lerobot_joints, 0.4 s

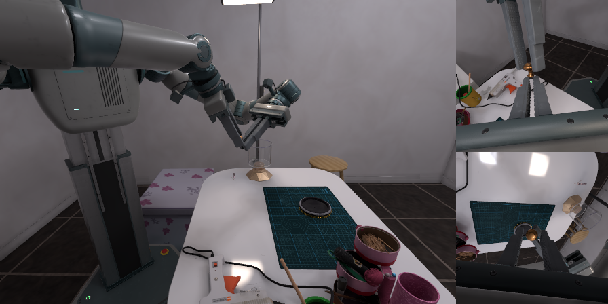R joints 94 1 -94 98 -90 54 -128, 499 259 1087, 0 53 -85, -71 59 37, 35. L joints 21 55 -8 107 -66 86 -60, 500 288 1058, 0 -85 -53, -100 0 0, 8. Torso joints 786. Camera 925 -165 1272, -69 62 -36, 68 74 -3
{"right_j1.pos": 94.2, "right_j2.pos": 1.4, "right_j3.pos": -93.5, "right_j4.pos": 97.8, "right_j5.pos": -90.5, "right_j6.pos": 54.4, "right_j7.pos": -128.1, "right_grip.pos": 27, "left_j1.pos": 20.7, "left_j2.pos": 54.7, "left_j3.pos": -7.7, "left_j4.pos": 107.4, "left_j5.pos": -66.1, "left_j6.pos": 86.4, "left_j7.pos": -59.8, "left_grip.pos": 6, "t1.pos": 786.4}

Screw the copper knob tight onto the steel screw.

{"right_j1.pos": 94.1, "right_j2.pos": 1.5, "right_j3.pos": -93.5, "right_j4.pos": 98.1, "right_j5.pos": -90.8, "right_j6.pos": 54.3, "right_j7.pos": -116.6, "right_grip.pos": 0, "left_j1.pos": 20.7, "left_j2.pos": 54.7, "left_j3.pos": -7.7, "left_j4.pos": 107.4, "left_j5.pos": -66.0, "left_j6.pos": 86.4, "left_j7.pos": -59.8, "left_grip.pos": 0, "t1.pos": 786.4}
